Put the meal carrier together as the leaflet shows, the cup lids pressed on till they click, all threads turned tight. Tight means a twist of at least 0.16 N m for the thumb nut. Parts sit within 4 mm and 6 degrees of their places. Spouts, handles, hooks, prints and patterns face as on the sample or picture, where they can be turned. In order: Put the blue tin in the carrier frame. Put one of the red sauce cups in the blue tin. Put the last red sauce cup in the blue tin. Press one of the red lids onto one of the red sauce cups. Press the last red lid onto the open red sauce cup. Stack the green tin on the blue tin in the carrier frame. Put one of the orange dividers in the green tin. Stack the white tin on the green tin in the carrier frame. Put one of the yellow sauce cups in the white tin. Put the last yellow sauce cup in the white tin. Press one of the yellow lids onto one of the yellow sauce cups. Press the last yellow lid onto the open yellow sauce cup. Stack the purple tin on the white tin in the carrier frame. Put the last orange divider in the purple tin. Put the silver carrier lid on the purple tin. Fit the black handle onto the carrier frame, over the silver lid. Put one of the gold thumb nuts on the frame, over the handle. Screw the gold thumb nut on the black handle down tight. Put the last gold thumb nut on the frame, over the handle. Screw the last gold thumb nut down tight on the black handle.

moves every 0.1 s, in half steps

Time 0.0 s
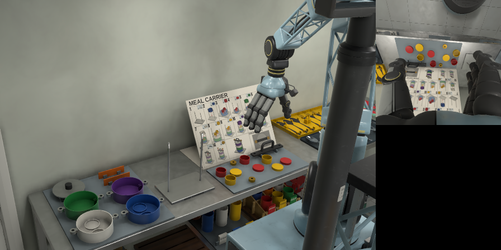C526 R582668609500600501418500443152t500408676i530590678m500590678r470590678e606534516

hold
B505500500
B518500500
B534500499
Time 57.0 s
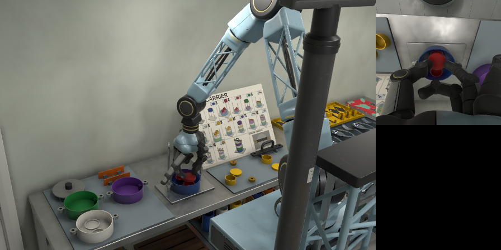C526 R506716589498600498415497447025t500474676i530623658m500522679r470474619e565553557

R503532506494500513500
R502522502
R500514500
R500506500
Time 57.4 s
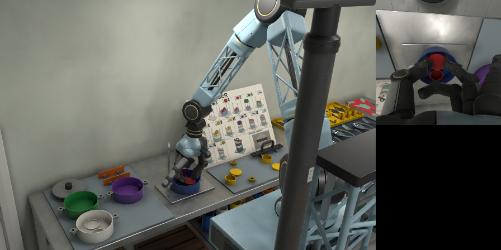C526 R506721590492600495416491447025t500474676i530623658m500522679r470474619e569557563

R500504500
R498502500
R497502496
R495502497502500498500
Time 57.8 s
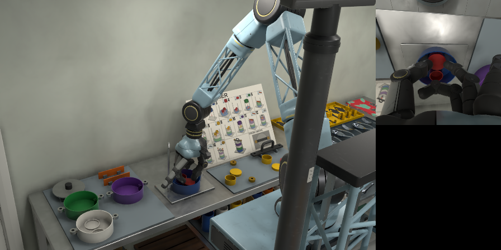C526 R506722589492600496416491447025t500474676i530623658m500522679r470474619e568557563

R498502498503500495500
R498502498503500493500
R498502498505500493500
R498504500505500493500
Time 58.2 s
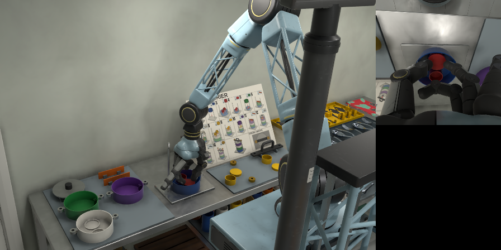C526 R506723589496600498415495447025t500474676i530623658m500522679r470474619e564556561

R500504500505500493500
hold
hold
hold
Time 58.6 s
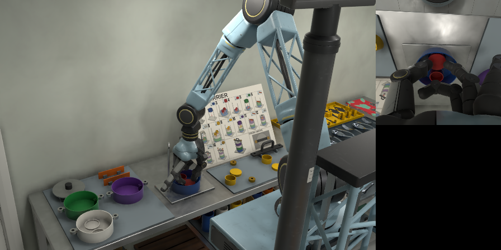C526 R506723589499600500415499447025t500474676i530623658m500522679r470474619e560556560

R500502500
R500504498
R500508498
R500510500
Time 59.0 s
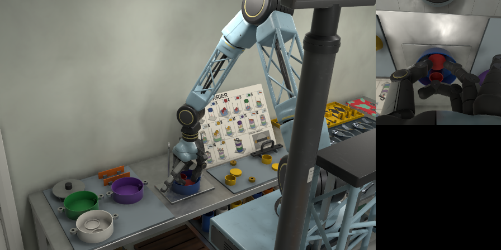C526 R505724589499600500415499447025t500474676i530623658m500522679r470474619e559556560

R500512500
R500516500t500501501m500497500
R500518500t500502501m500496499
R500520500t500503501m500494499
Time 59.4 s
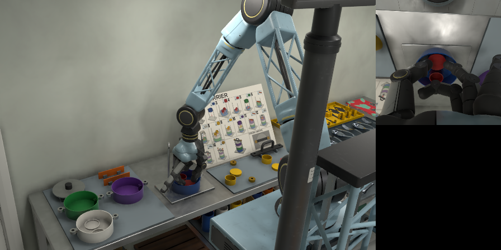C526 R505724589499600500415499447025t500474676i530623658m500522678r470474619e559556560

R500520500t500504501m500493499
Rt500505501m500491499
R500516500t500505500m500489498
R500510500
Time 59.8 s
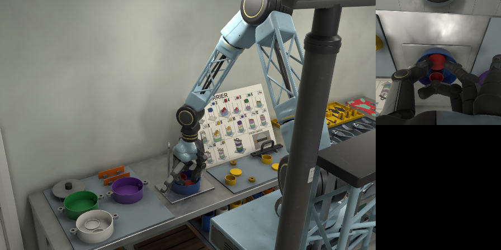C526 R505724589499600501415500447024t500475677i530623658m500522679r470474619e558556560

R500504500
R500500500
R500498500t500501499m500498499
Rt500502497m500497497
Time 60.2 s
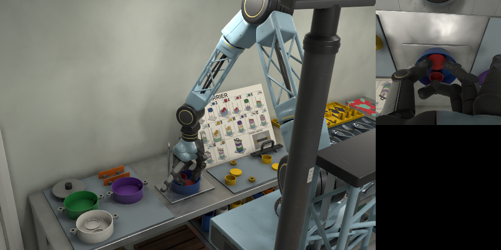C526 R505724589499600500415499447024t500474677i530623658m500522679r470474619e559556560

Rt500503496
Rt500504495m500496496
Rt500505496m500494497
Rt500506498m500491498
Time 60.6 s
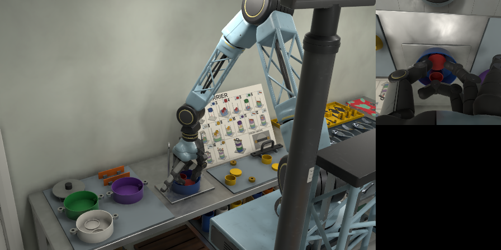C526 R505724589499600500415499447026t500474674i530623658m500523677r470474619e559556560

Rt500500502m500499501
Rt500492500m500504500
Rt500489499m500506499
Rt500492499m500505499
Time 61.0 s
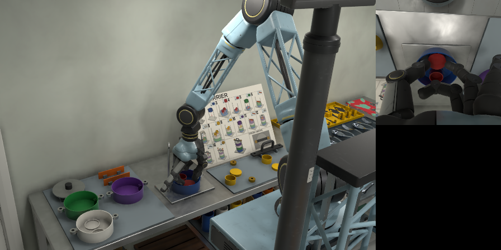C526 R505723589499600500415499447037t500467674i530623658m500527677r470474619e560556560

Rt500498501m500501500
Rm500499501
hold
Rt500501501
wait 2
R502482498
R505466493
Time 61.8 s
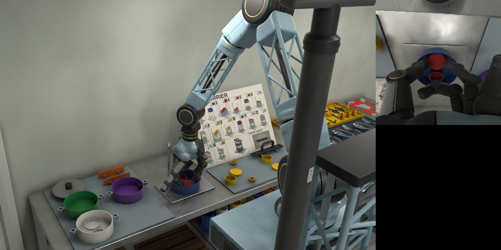C526 R505723589499600500415499447037t500467676i530623658m500527678r470474619e560555559

R516460477
R529470459
R544480446
R556484448
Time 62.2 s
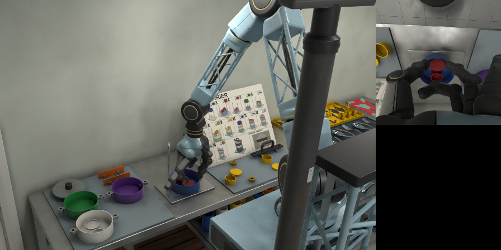C526 R511716582499600500415499447036t500467676i530623658m500527678r470474619e564548552

R567490475498510500500
R572494508498522500500
R582498543500530498500
R588498562500534498500
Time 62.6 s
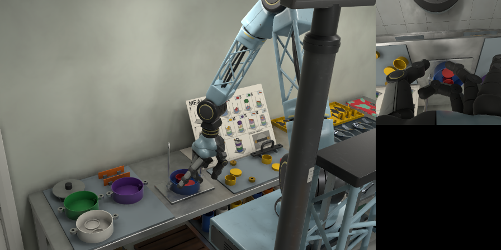C526 R525715582498600500410499457036t500467676i530623658m500527678r470474619e572545548

R591496572500534498500
R592496576500536500500
R594498573500534498500
R594498573500536498500
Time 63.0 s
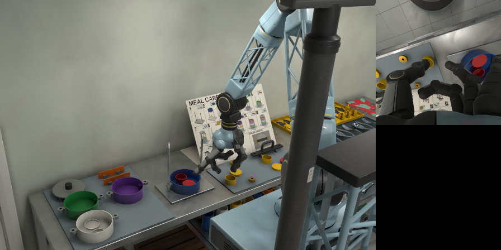C526 R544714597499600500402499481036t500467676i530623658m500527678r470474619e582546551

R592498574500534498500
R592498574502534498500
R591498572502534498500
R591498572502536500500
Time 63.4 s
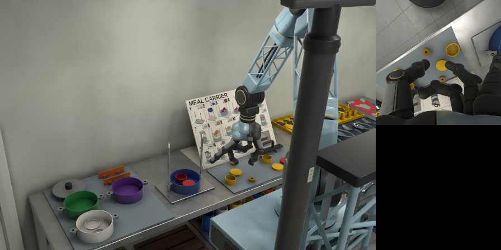C526 R562713611500600500400500504036t500467676i530623658m500527678r470474619e591548554

R594500573500536500500
R594500573500534498500
R593504571500526498500e546526523
R593506569502516498500
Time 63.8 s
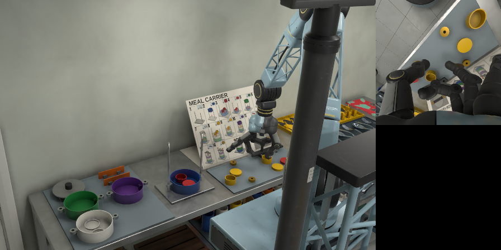C526 R581714626500600499404500527036t500467676i530623658m500527678r470474619e600553558

R596510567502508500500
R595514567
R590516562
R583514557
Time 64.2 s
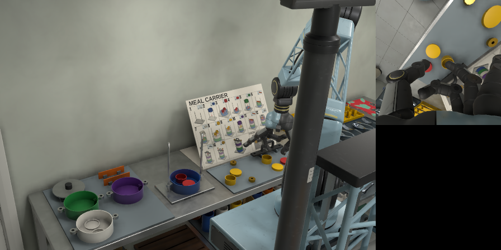C526 R600716639500600500405500531036t500467676i530623658m500527678r470474619e611560563

R567512546
R548510532
R530516519
R514522510
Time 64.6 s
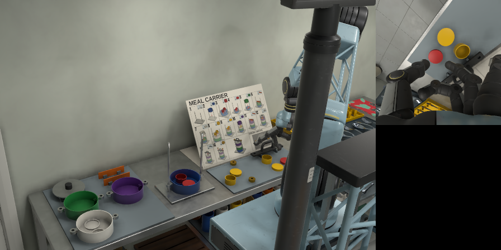C526 R611719646500600500405500530036t500467676i530623658m500527678r470474619e617566567

R505518503
hold
hold
R500498500
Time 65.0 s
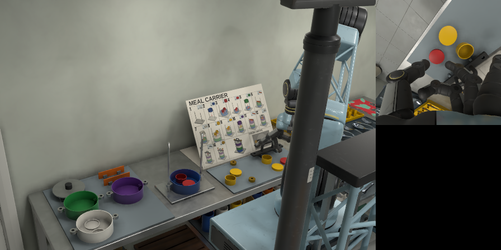C526 R611721647500600500405500530036t500467676i530623658m500527678r470474619e617568568

hold
hold
Rm500502500
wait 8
R500510500
R500520500
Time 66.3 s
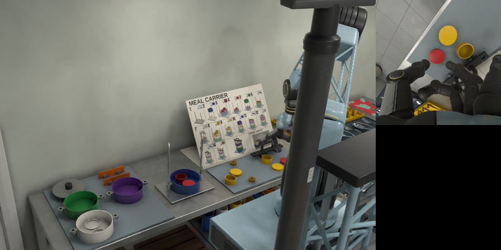C526 R611721647500600500405500530038t500467676i530623658m500529678r470474619e617568568

R500532500
R500536500
R500532500
R500526500
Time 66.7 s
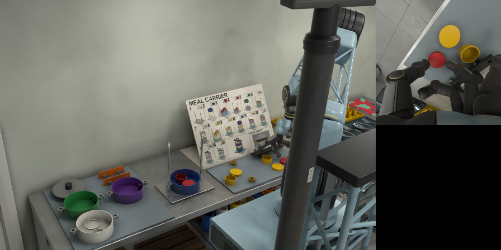C526 R612728647500600500405500530038t500467676i530623658m500529678r470474619e618572571

hold
hold
hold
hold
Rt500508500m500492500
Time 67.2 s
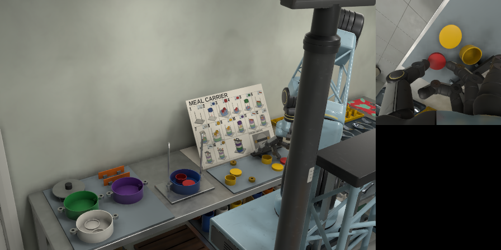C526 R612730647500600500405500530038t500467676i530623658m500529678r470474619e618573572

hold
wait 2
Rt500503501m500498500
Rt500504501m500497500
Rt500505500m500495499
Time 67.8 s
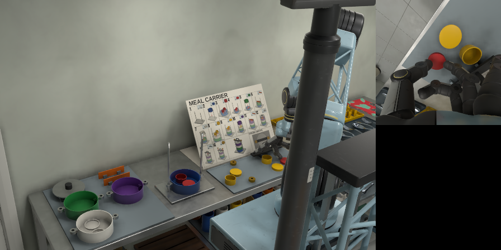C526 R612729647500600500405500530025t500474677i530623658m500522679r470474619e618573572

Rt500506499m500494498
Rt500506498m500492497
Rt500507497m500490497
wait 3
R498484498
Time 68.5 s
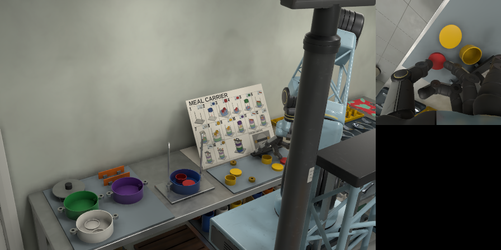C526 R612729647500600500405500530025t500475676i530623658m500522679r470474619e618573572

R495462497
R487436492
R473428484500502500500
R457438483500512500500
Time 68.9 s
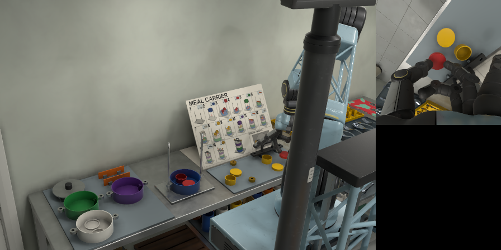C526 R609719646500600501405500531025t500475676i530623658m500523679r470474619e616565567

R446458483498526500500
R438474484498536500500
R433478485498540500500
R430478481500540500500
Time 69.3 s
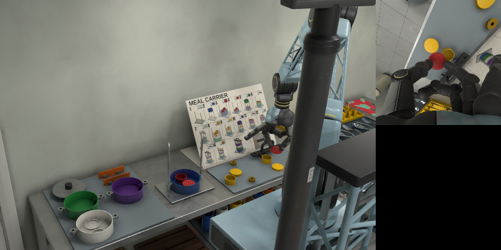C526 R597712642500600500414500551025t500475676i530623658m500523679r470474619e606559563

R430478483500540500500
R430480483498540498500
R430478483498540498500
R428478484500540500500
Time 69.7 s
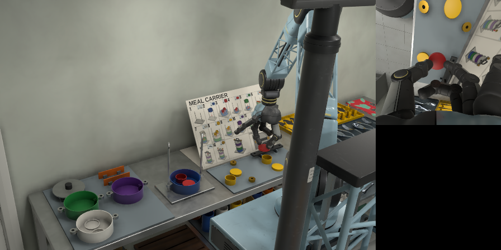C526 R583708639500600500431501573025t500475676i530623658m500523679r470474619e594554561

R430478483500540500500
R432480483500540500500e455484483
R428480484500540500500
R430478483500540500500
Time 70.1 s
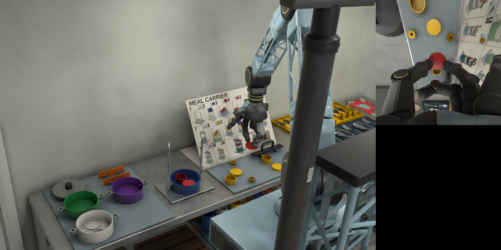C526 R569704635500600500455500589025t500475676i530623658m500523679r470474619e584551557

R430478481500540500500
R430480483500540500500
R430478483500540500500
R430478483498540500500
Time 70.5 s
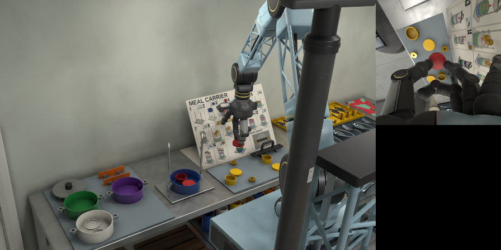C526 R555699632500600500481500598025t500475676i530623658m500523679r470474619e573548553

R430478483498540500500
R430480483500540500500
R430480483500538500500
R430480483500538500500
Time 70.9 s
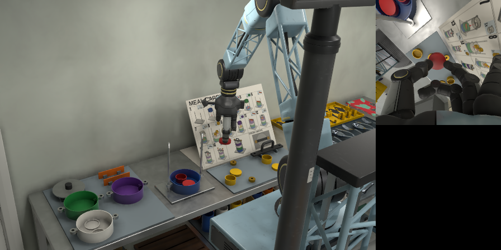C526 R541695629500600500509500600025t500475676i530623658m500523679r470474619e564546549

R431478485500540500500
R430478483500540500500
R428478484500540500500
R430480483500540500500
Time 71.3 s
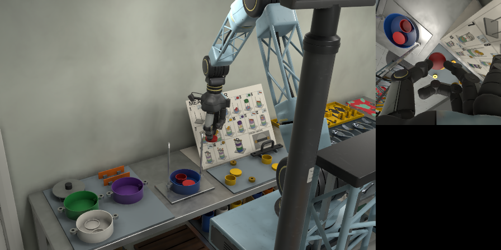C526 R526691625500600500537500593025t500475676i530623658m500523679r470474619e555545544

R431480485500540498500
R430478483500540500500
R430478483500540500500
R436482482500540500500
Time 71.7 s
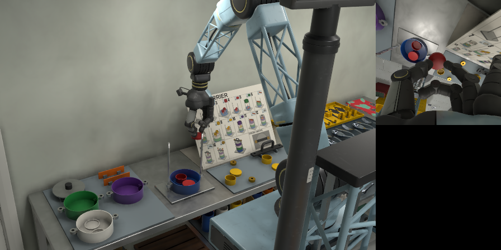C526 R512687622500600500561500579025t500475676i530623658m500523679r470474619e547545539

R440488484500538500500
R453494486500532500500
R465498488500526500500
R476502488500522500500
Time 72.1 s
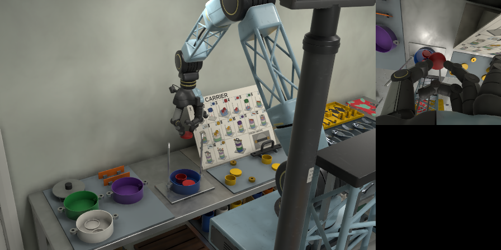C526 R503685619500600500578500563025t500475676i530623658m500523679r470474619e541545536

R478506488500518500500
R481514483500514500500
R480526477500508500500
R484546468500504500500
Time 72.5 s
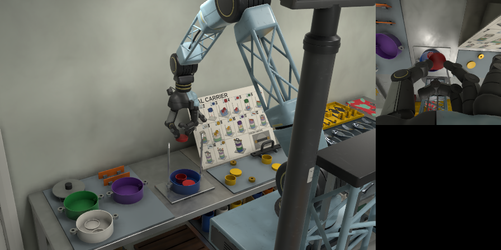C526 R498688615500600500584500554025t500475676i530623658m500523679r470474619e537546535

R491564461
R501574457
R507574458e486514515
R510572462e489516518
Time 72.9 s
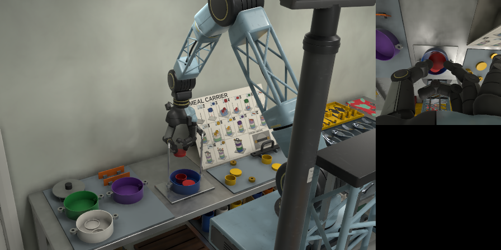C526 R497701608500600500584500554025t500475676i530623658m500523679r470474619e533549537

R510566464e487518516
R506552473e488514512
R503536479e491510510
R503518491
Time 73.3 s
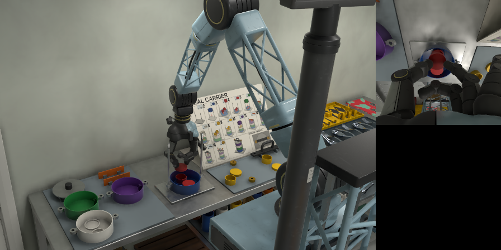C526 R499713602500600500584500554025t500475676i530623658m500523679r470474619e531552540

R502506498
hold
hold
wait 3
R500514498503500495500
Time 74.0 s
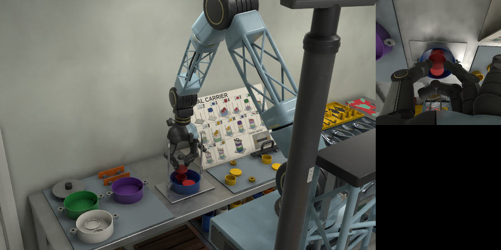C526 R499713601500600500584500554025t500475676i530623658m500523679r470474619e531552540

R498528498506500489500
R495536497508500487500
R494532499506500489500
R498522498505500493500
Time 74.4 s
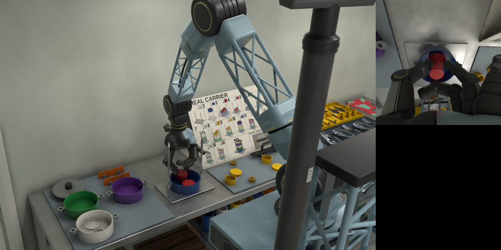C526 R498719601507600504584492554025t500475676i530623658m500523679r470474619e522556538

R500514500
R500506500
R502504500
R502502502
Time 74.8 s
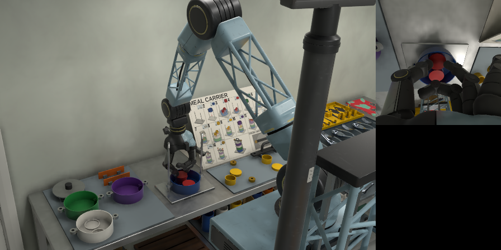C526 R498721601508600505584490553025t500475676i530623658m500523679r470474619e520558538

R502502502
R503502504498500502500
R504502501497500505500
R502502502495500507500
